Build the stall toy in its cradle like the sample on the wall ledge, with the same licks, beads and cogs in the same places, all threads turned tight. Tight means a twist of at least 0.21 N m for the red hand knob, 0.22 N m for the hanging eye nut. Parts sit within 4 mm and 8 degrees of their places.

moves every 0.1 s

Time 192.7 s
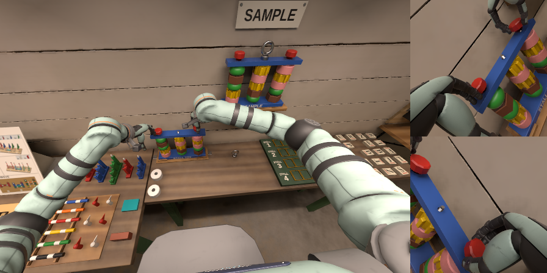C548 R489611360500600501466499594026t513521604i518559605m503559606e568573314 L438612345504599514474515404064t513502605i518426607m504425605e388600263 E494546

L504500515i500491498m499495500
Rt500510498 L512500513i501489498m500496500
L520499511i502490498
Rt500512497 L525498509
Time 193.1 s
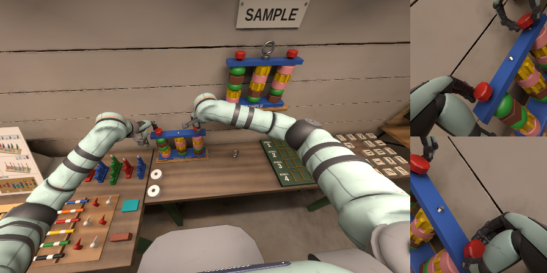C548 R489611359500600501466500594026t513519604i518558605m503558605e568573313 L441613350504599513475514404073t513502605i515415604m503420605e392599267 E494546

L518498505
Li502503501
Li501504501
Li500504501
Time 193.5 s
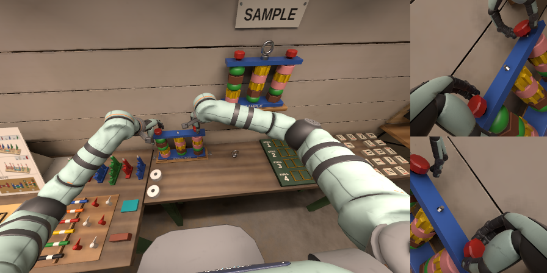C548 R488611359500600501466500594025t513520604i518558605m503558605e567573313 L445613351504599513475514404072t513502605i518417605m503419605e394600270 E494546

L502498497
L509498490
L514498482i500501500
L511498481
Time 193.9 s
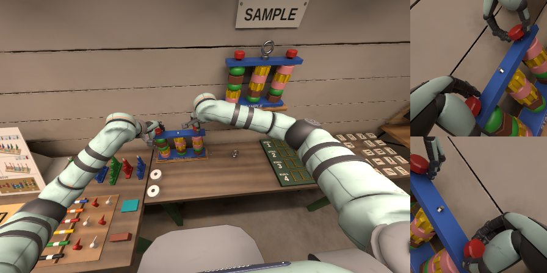C548 R488611359500600501466500594026t513520604i518558605m503558605e567573313 L448613348504599513475514404073t513502605i518419605m503416605e395601268 E494546

L506498482m501504500
Ri499492498m501495498 L499498484m500507500
L493498487m499509501
L484498492m498509501
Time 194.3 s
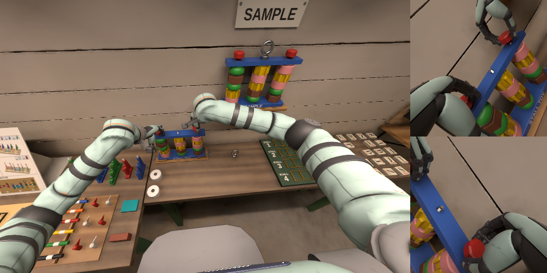C548 R488611359500600501466500594026t513520604i518558605m504558605e567573313 L448613342504599513474514404072t513503605i518420605m506416605e392602265 E494546

Rt500513497i499491498m500494498 L478499497m498508500
Rt499513497i499489498m500493498 L474500505
Ri499487497m500491498 L476502511m496499500
L485502515m496496501
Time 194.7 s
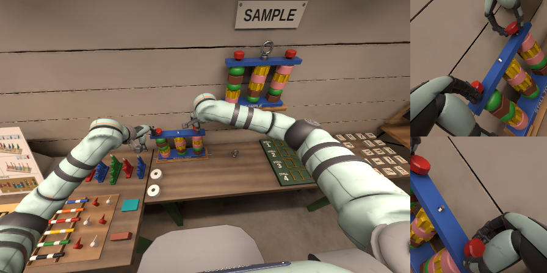C548 R488611360500600501466499594025t513521604i517559606m503559606e567573314 L439613343504599514474515405065t513503605i518425606m505425605e388600262 E494546

Rt500511497i500490497m501493498 L496500516i499493499m497496501
Rt500509498i500492498m501494498 L504500515i500491499m499496500
Rt500508498i500494498m501495498 L511499512i502490499m501497500
Ri500494499 L519498506i502491498
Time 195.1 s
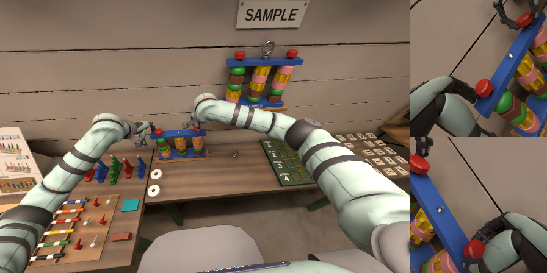C548 R489611359500600501466500594026t512519604i518557605m504558605e568573313 L439613349504599513475514404070t513502605i515420606m503420605e390599265 E494546

Rt500510498m500496499 L525498500
Rt501514497i500493499m500496499 L526498493e513507507
Rt501515497i499492498m500495499 L522498488i503503501
Rt500513497 L514498486i502504501
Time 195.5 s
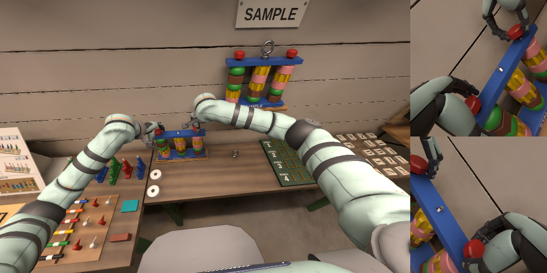C548 R488610359500600500466500594026t513520604i518557606m504558605e567572313 L448613347504599513475514404076t513502605i518415604m503414605e394601268 E494546

Rt500512497i499493498 L506498484i500504501m501507500
Rt500510498m500496499 L499499485i499503501
Rt500509498i499494498 L492498487m499509500
L484498492i500501500m498510500
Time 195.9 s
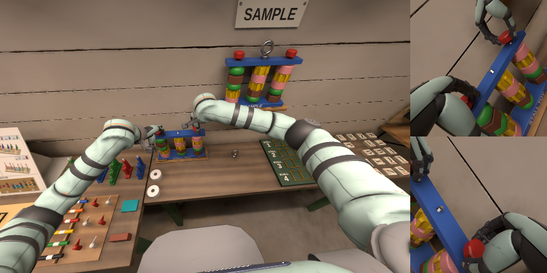C548 R488610359500600500466500594026t513520604i518558605m504558606e567572313 L448613341504599513474514404073t513502605i518419605m507415605e392602265 E494546

L477499497m498510500
Rt498510498i500492498m500495498 L474499504m495510500
Rt497511498i499489498m500493498 L472499510m492509500
Rt497511497i499485497m500492497 L471499516i497499500m488509500
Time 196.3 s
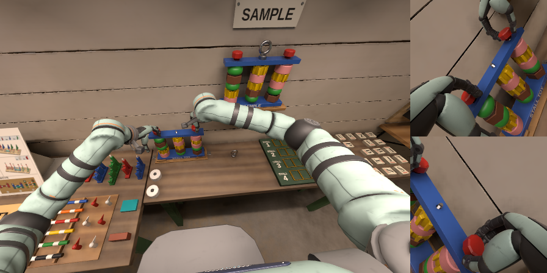C548 R487610360499600501466499594024t514524604i518564606m504558605e565572314 L441612342505599513470514406069t513502605i522422606m515419604e386600263 E494546

Rt499508498i499484497 L473501521m486508500
Rt501500500i501487498m499500500 L482503524m485505500
Rt499489503i501493499m500504502 L492505525m484504500
L503506521m484500501
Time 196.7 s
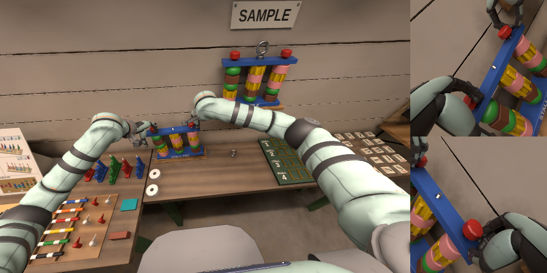C548 R488608362499600502468498595011t514534601i516564606m503553603e564572316 L439611350505599514470515406061t513502605i521425606m511433602e386599268 E494546

Rt498487504m500504502 L509506515i499495499m485492502
Rt499490503i502491499m500503501 L503507510i499498499m487484503
Rt500492502 L496507507m488480503
Rt501496502i503488499m500499500 Lm488476503
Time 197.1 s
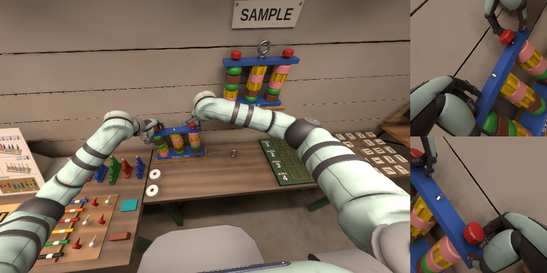C548 R488609361500600501468499595018t511530602i515565606m503556605e564572315 L445611351504599515473515405059t513502605i519420605m501441601e391599271 E494546

Rt502500501i503485498m500498500 Li499500500m490472502
Rt502504499i503482497m500496499 Lm490466502
Rm500497499 Lm490462501
Rt502501500i502483497m500499499 Lm491459499
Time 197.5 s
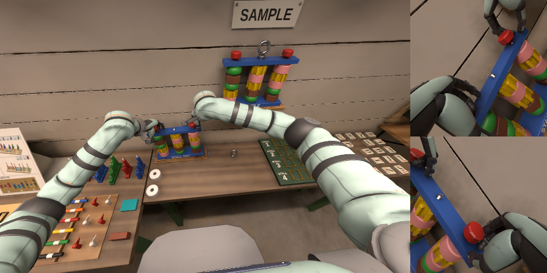C548 R488609361500600501468500595015t512531602i515565606m503553604e564572315 L445612351504599515473515405064t513502605i518420605m500432604e391600271 E494546

Rt502499501i502485498m500501500 Lm492462495
Rt504500501i501496500m500501501 Lm504499500
Rt506495502i501501501m500502502 Lm509516504
Lm508519504
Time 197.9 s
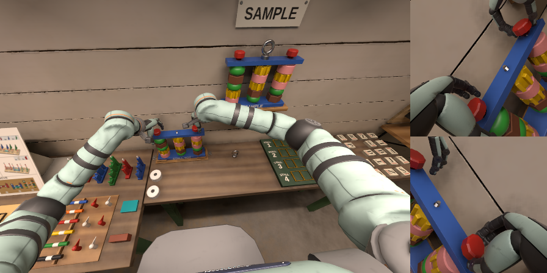C548 R489611359501600500467500594021t507522604i517556606m503554605e567573312 L445613351504599513475514404076t513502605i518420605m498407604e394599269 E494546

Rm500501500 Lm506512501
hold
hold
hold
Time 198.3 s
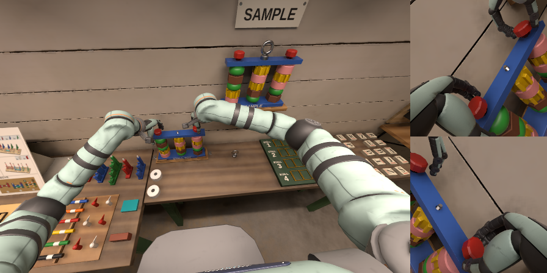C548 R489611359500600501467500594027t511519605i518560606m503557605e567573313 L445613351504599513475514404071t513502605i518420605m503419605e394599270 E494546

hold
hold
hold
hold
Ri500496499 L500487500i500502500m500502500
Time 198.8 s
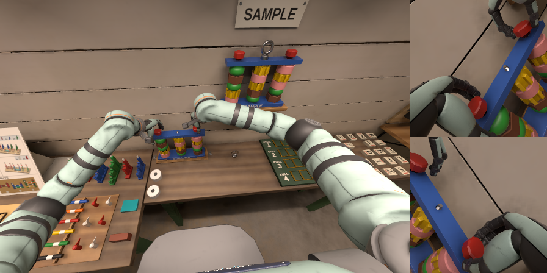C548 R489611359500600500467500594027t511519605i518560606m503557605e567572313 L445613351504599513475514404071t513503605i518420605m503419605e394599269 E494546

Rt500501500i500498500m500499500 L501476502t500494500i500508500m500507500
Rt500499500i500501500m500501500 L500479502500499499500t500489500i500506500m500511500
R499497498t500499500 L498487501500499497500t500489500i500506500m500505500
Rt500498500i500502500m500502500 L494491499499498494500t499496499i500505500m500505500e499501499
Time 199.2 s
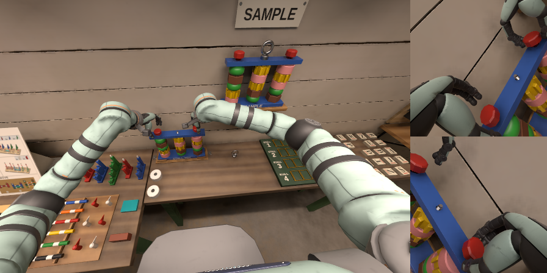C548 R488610359500600500467500594029t511518605i518561606m503558606e567572313 L445605353506599513476514404054t513493605i518427605m504428605e393596273 E494546

R500497498t500497500i500502500m500502500 L490494497497496490500t499500500i500501500m500500501
R501497497501501500500t500496500i500504500m500504500 L487496497497495488500t500493500i500506500m500504500
R501498496502501501500t501492499i500508499m500510499 L487496498497496488500t500498500i500502500m500502500
R501500496503501501500t501489500i500511499m501515499 L489497498497496489500t500493499i500505500m500503499
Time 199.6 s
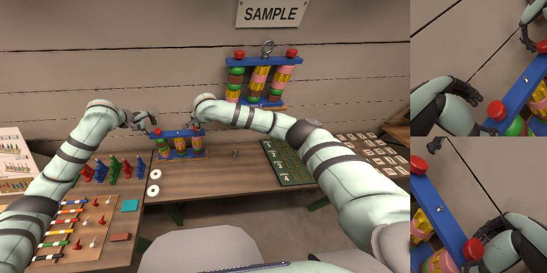C548 R489610358500600502467498594039t511513605i518566606m503564606e568572313 L440604352521597509484513402045t513489605i518432605m504431605e391597269 E494546

R502500496503502501500t501486500i500514499m500516500 L491498498497496489500t500502500i500499500m500501500
R502500495504502501500t501488500i500511500m500512500 L491500498497496489500t500502500m500499500
R502500495504502501500 L492500498497496489500m500499500
R502500495503502502500 L492502499497495488500
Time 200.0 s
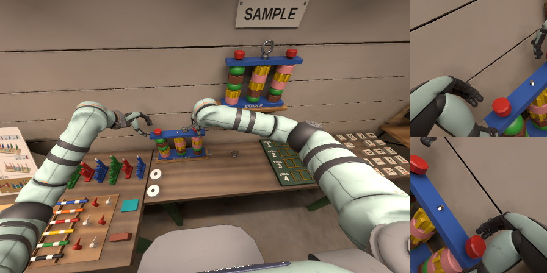C548 R489610357498600508470492595068t512499605i518580606m503580605e569574312 L436604352537593507492510401046t513490604i518431605m504431605e389598266 E494546

R502500495503502502500 L493504500497495488500
R502501494504502501500 L495505501497495488500
R502501495504502501500 L496506502497495487500
L496508502497495487500
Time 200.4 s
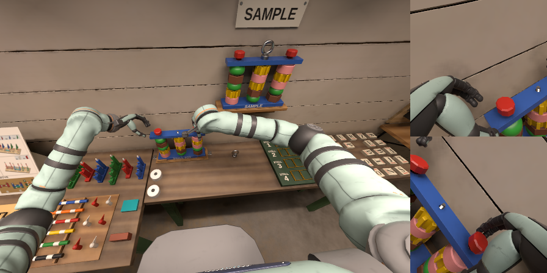C548 R489611356496599513473487595070t513498605i518581606m503581605e570576312 L434606352554584506501506400047t513490604i518431605m504431605e390601262 E494546

L497509502497495487500
L499509502497496488500e510511496
L500507502498496490500
L504507501499497494500
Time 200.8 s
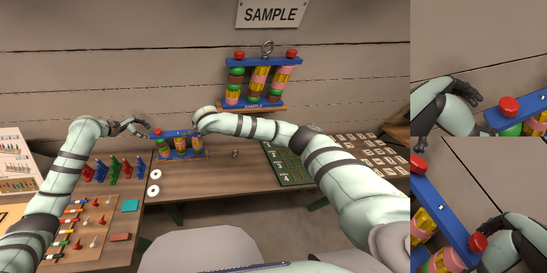C548 R489611356496599513473486595070t513498605i518581606m503581605e570577311 L433610354568573506509501400047t513490604i518431605m504431605e393606260 E494546

R501499498 L508509500
L512511501
L513511501500500500500
L509506500
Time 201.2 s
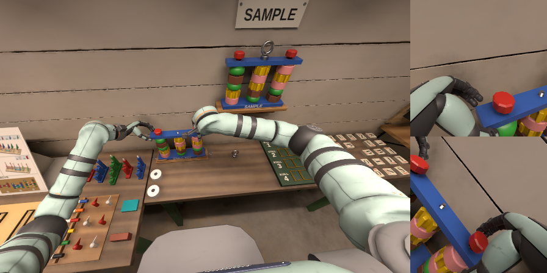C548 R489611356496599513473486595070t513498605i518581606m503581605e570577311 L437616355569572507510500400047t513490604i518431605m504431605e396609260 E494546

L504501499
hold
hold
R512499494 Lt500497500i500503500m500502500
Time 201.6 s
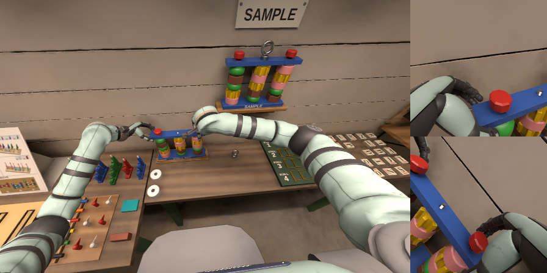C548 R489611355496599513473486595070t513498605i518581606m503581605e570577311 L438616355569572507510500400047t513490604i518431605m504431605e396609260 E494546

R521499490 Lt500495500i500505500m500505500
R520499488i500499500 Lt500495500i500505500
R514499487i499496500 Lt500499500i500505500m500505500
R506499485i500495500 Lt500501500i500505500m500505500
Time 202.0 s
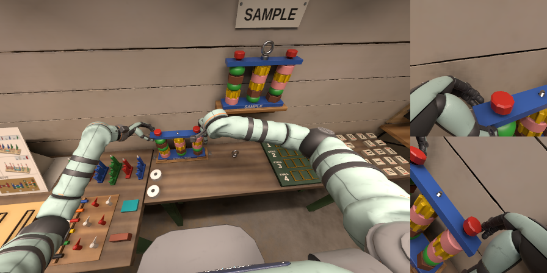C548 R496612351496599514474486595072t513498605i517584605m503581605e578577309 L438616355569572507510500400038t512487604i518436605m504436605e396609259 E494546

R498499484i501495501 Lt501500500i500501500m500502500
R489499485i502496501 Lt501490499i500505499m500502500
R481499487 Lt502474494i500514496m500506498
R476499491i503501500 Lt503464486i499523492m500511496
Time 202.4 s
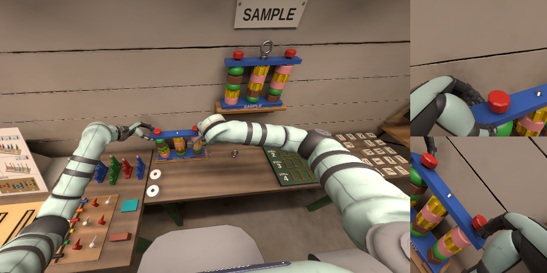C548 R493612346496599514474486596068t513498605i516576606m503580605e575579310 L438616355569572507510500400032t513483604i518439605m504438605e396609260 E494546

R475499497i503503500 Lt502472491i499519495m500510497
R479500503i501503500 Lt502476492i499518495m500509497
R485502510i500502500m504508500 Lt502479494i500516496
R493503515m503511500 Lt501484496i500514497m500507498
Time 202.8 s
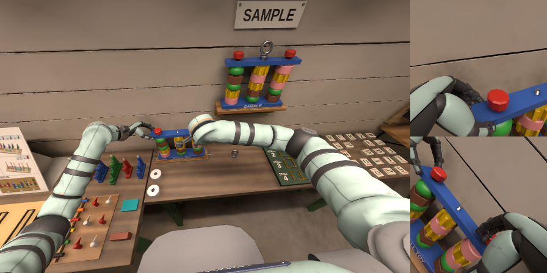C548 R485611347496599514474485595066t513498605i519580606m504572605e567579312 L438616356569572507510500400030t513481604i517438605m503438605e397609261 E494546

R502502516m501513500 Lt500487497i500512497
R512500514m500511500 Lt499489498i500510498m500506499
R520499512m497507500 Lt499490498i500509498m500504499
R524498507e520495498 Lt499489498i500507499m500502499
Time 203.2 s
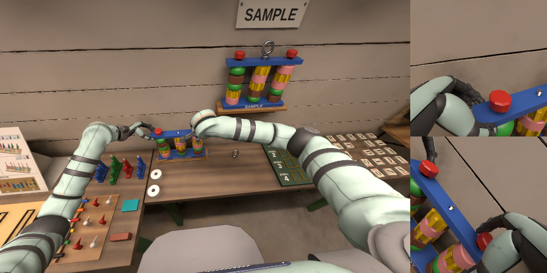C548 R489612352496599513473486595074t513498605i519581606m507588605e571578311 L439616355570572507509500400032t514484605i518440605m503439605e397609260 E494546

R524498501i498499500m496497500 Lt499490498
R520498495m498495500 Lt499489498
R514498489i496491501m499494500 Lt499487497
R506499485i498490502 Lt500486497
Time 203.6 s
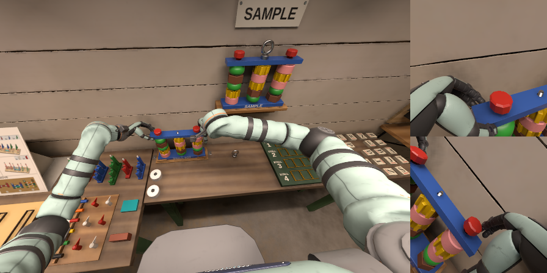C548 R496612351496599513473486595073t513498605i517585604m503583605e578577309 L438616354569572507510500400032t513484604i518440605m503439604e396609259 E494546

R498499484i500492501 Lt500485497i499508498m501503499
R489499485i501495501 Lt500485497i499511497m501505499
R482499487 Lt500485496
R477499491i503501500 Lt501484496i499512497m500506499
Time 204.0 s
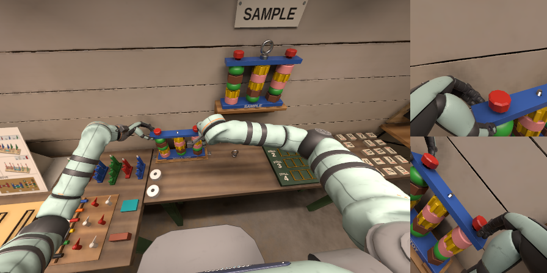C548 R493612346496599514474486596067t513498605i515575606m502580605e575578310 L438616355569572507510500400031t513483604i518439605m504438605e396609260 E494546

R476500497i502503500
R479501503i502504500
R485502510m503509501
R493503515m503512501
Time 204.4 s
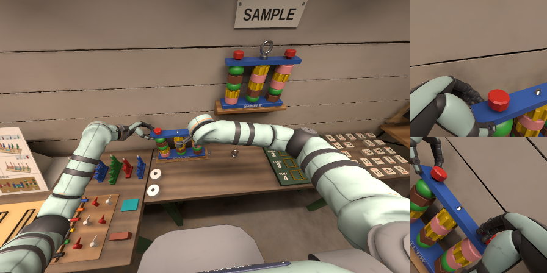C548 R485611347496599514474485595065t513498605i518579606m504572605e568579312 L438616356569572507510500400031t513481604i517438605m503438605e397609261 E494546

R502502516m502514501 Lt499486497i500514497
R513501515m500512499
R520499512m500507499
R524498506m498502499 Lt499485497i500509498m500503499
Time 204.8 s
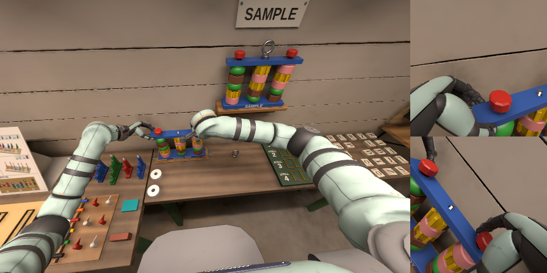C548 R489612352496599513473486595074t513498605i520581606m507588605e571578311 L439616355569572507510500400031t513483604i518440605m504439605e397609260 E494546

R524499501i498499500m498497500e521496496 Lt499486497i500508498
R520499495m497495500 Lt499487497
R514498488i496491502m498494501 Lt499487497i499507498m500502499
R506498485i498490502
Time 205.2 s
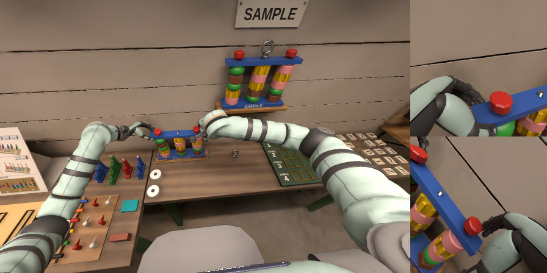C548 R496612351496599513473486595074t513498605i517585604m504583605e578577309 L438616355569572507510500400032t513484604i518440605m504439605e396609259 E494546

R498499484i500491501
R489499485i501494501 Lt501485497i500511498m500505499
R482499487i501498500 Lt501483496i500513497m500507498
R477499492 Lt501482495i499514496
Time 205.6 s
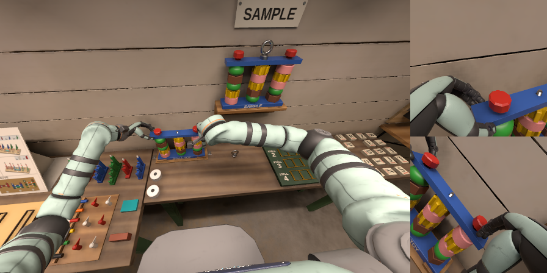C548 R493612346496599514474486596067t513498605i515575606m502580606e575579309 L438616355569572507510500400031t512482604i518439605m503438605e396609260 E494546

R476499497i502503500
R478501503i502504500m503505500 Lt501483496i499514497
R484503510i501504500m503509500
R493503515m503512500
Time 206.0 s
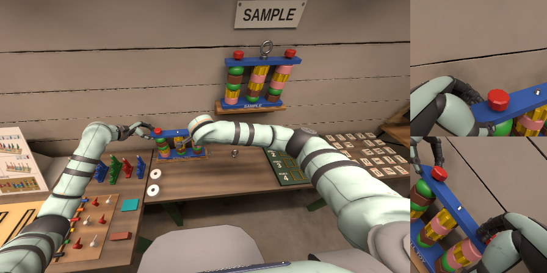C548 R485612347496599514474485595065t513498605i518579606m504572605e567579312 L438616356569572507510500400031t513481604i517437605m503437605e397609261 E494546

R502502517m502513499
R512501519m500511499 Lt499486496
R516499520m500507499 Li500512497m500505499
R512498512m499502500 Lt499485497i500509498m500503500
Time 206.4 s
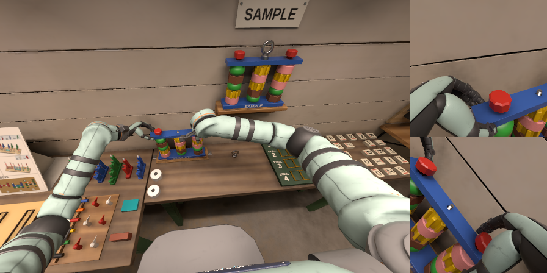C548 R488613354497599513473486595073t513498605i517580606m506586605e569578311 L438616355569572507510500400031t513483604i517440605m503439604e396609260 E494546

R504498503m497496500 Lt500486497
Rm497495501
Rm498495501
Lt500487498i500508498
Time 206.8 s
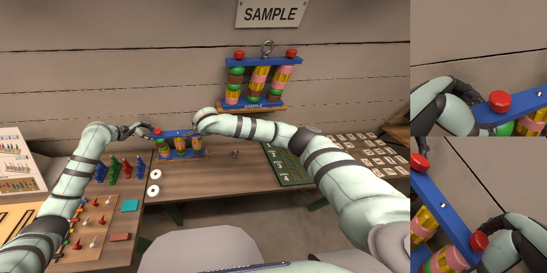C548 R489612355496599513473486595071t513498605i517580606m503582605e570578311 L438616355569572507510500400031t513483604i518440605m503439605e396609260 E494546

hold
Lt500488498
R503499498 L500499499
R512499494 Lm500503499
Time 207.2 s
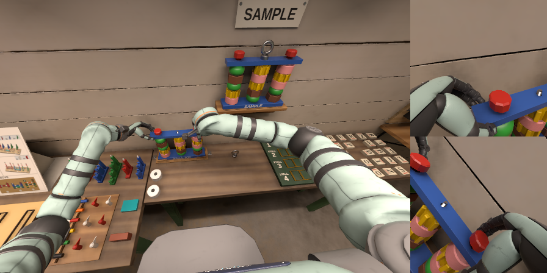C548 R490613355496599513473486595070t513498605i517580606m503581606e571578311 L438616355569572507510500400032t513483604i518440605m503439605e396609260 E494546

R520498491e520497496
R519498489
R513499486i499494501
R505499484i500492501
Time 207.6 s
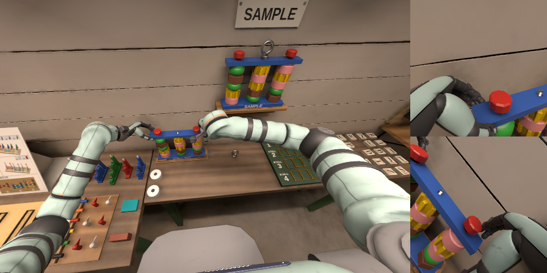C548 R496613351496599513474486595073t513498605i516585604m503581606e578577309 L438616355569572507510500400032t513484604i518440605m503439605e396609259 E494546

R497499484i501492501 Lt500487497
R488498485i502494501
R481498488
R477499492i503501500 Lt500486497i499510498m501504499
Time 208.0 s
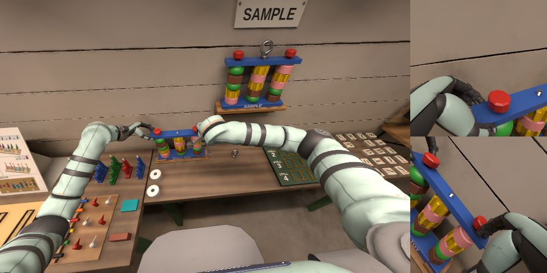C548 R493612346496599514474486596067t513498605i517575606m502580606e574579310 L438616355569572507510500400031t513483604i518439605m503439605e396609260 E494546

R476499497i502503500
R479501504i501504500m503505500 Lt500486497
R485503511i500503500m503509500 Li500512497m500506498
R494503515m503512500
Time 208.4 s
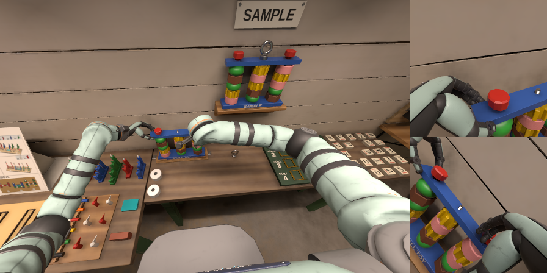C548 R485612347496599514474485595065t513498605i518580606m504572605e568579312 L438616356569572507510500400031t513481604i518437605m504437605e397609261 E494546

R503502516m502514499 Lt499489497
R514500515m500511499
R521498511m500507499 Lt499485497m500505499
R524498506i500501500m498501500 Lt499483496m500504499
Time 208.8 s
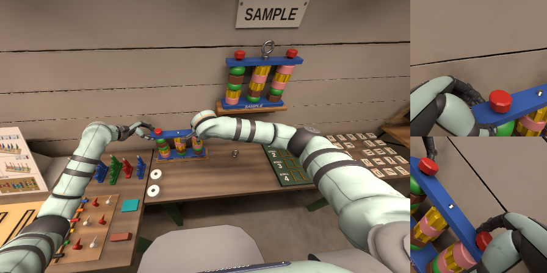C548 R489613352496599513473486595075t513498605i520582605m507588605e571578311 L439616355569572507510500400031t513484604i518440605m504439604e397609260 E494546

R524498500i498499500m498497500 Lt499482496
R520498494i496494501m497495500e518497496
R513499488i497491502m498494501e512498497
R505499485i499490502
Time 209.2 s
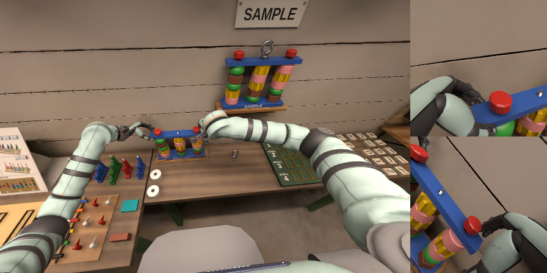C548 R496613351496599513473486595073t513498605i516584605m504583605e578577309 L438616355569572507510500400031t512483604i518440605m504439605e396609259 E494546

R497499483i500492501 Lt501484496
R489498481i501494501
R482498482i501498500
R473498490i501502500
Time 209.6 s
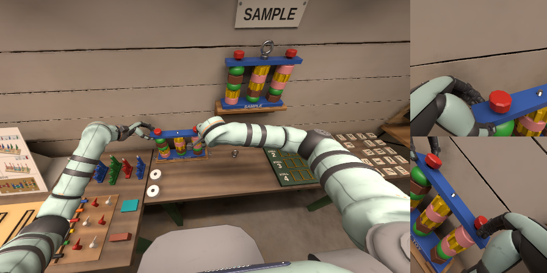C548 R493613344496599514474486595068t513498605i516576606m503580606e575579309 L438616355569572507510500400031t513482604i518439605m504438605e396609260 E494546

R468499500i501504500
R475501514 Li499513497m500506498
R490500525i501502499m501505499
R509499526m500502499
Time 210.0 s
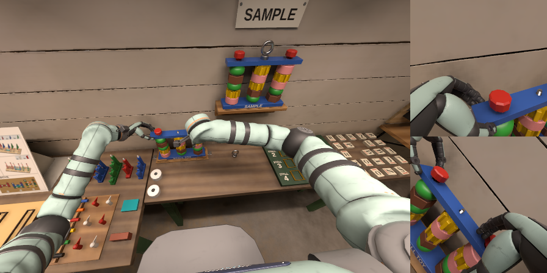C548 R484613350497599513474487596070t513498605i517580606m504581605e566579312 L439616355569572507510500400031t513483604i518439605m504439604e397609260 E494546

R521498522 Lt500483496m500505499
R517498512i500501500m499499500
hold
Li500511497
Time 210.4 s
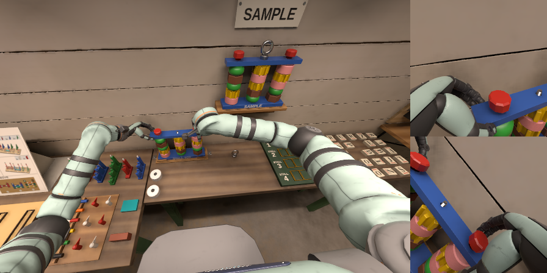C548 R489613356496599513473486595070t513498605i518581605m503581605e570578311 L438616355569572507510500400031t513483604i517440605m504439605e396609260 E494546

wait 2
Lt501484497
hold
Rt500498500i501503500m501502500
Rt500495500i501506500m501505501
